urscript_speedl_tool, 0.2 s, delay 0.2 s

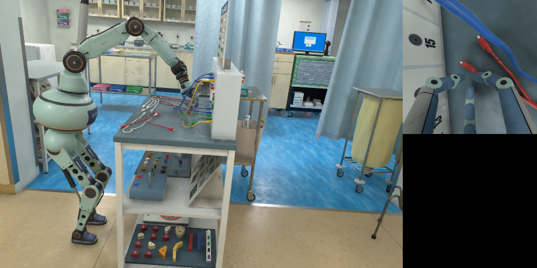R -12 445 1797, 44 82 -37, -62 57 53, 22, tips 0 -19 146, 16 9 146, -17 9 146. Base. Camera 1336, 2 33 94, 100 -7 0

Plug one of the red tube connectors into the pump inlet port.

speedl(in_tool([0.035, 0.001, -0.036, 0.00, -0.20, -0.27]), a=5)
rq_move(216)
set_thumb([0.000, 0.000, 0.000])
set_index([0.000, 0.000, 0.000])
set_middle([0.000, 0.000, 0.000])
set_base([0.000, 0.000, 0.00])
